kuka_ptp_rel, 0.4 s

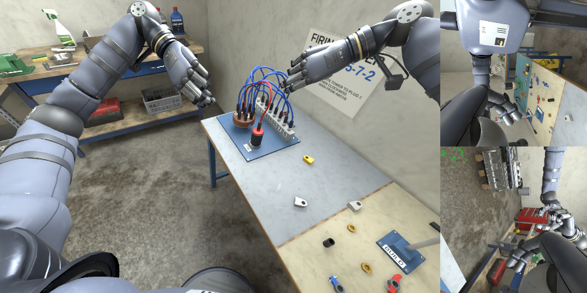R joints 90 33 -66 73 123 -77 -109, 614 -70 402, 53 47 -71, -70 71 -5, 26, tips 15 26 124, 24 67 125, 6 68 125, -10 40 66, -21 39 60. L joints 79 44 -50 85 135 -99 -117, 494 145 402, 24 -67 -70, 93 37 -3, 26, tips 15 -26 125, 24 -67 125, 6 -68 125, -10 -40 66, -22 -39 60. Torso joints 707. Base. Camera 127 19 638, 65 16 -74, 24 -97 0

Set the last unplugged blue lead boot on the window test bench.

R: PTP_REL {A1 -0.25, A2 1.63, A3 0.13, A4 1.97, A5 -0.46, A6 1.01, A7 1.49}
R: GRIP(28.1)
R: SET_thumb({thumb_x 0.1, thumb_y -2.1, thumb_z 0.0})
R: SET_index({index_x -0.4, index_y 1.3, index_z 0.2})
L: PTP_REL {A1 -0.05, A2 0.07, A3 0.02, A4 0.29, A5 0.00, A6 0.14, A7 0.12}
L: GRIP(27.9)
L: SET_thumb({thumb_x 0.1, thumb_y 1.1, thumb_z 0.0})
L: SET_index({index_x -0.3, index_y -2.2, index_z 0.2})
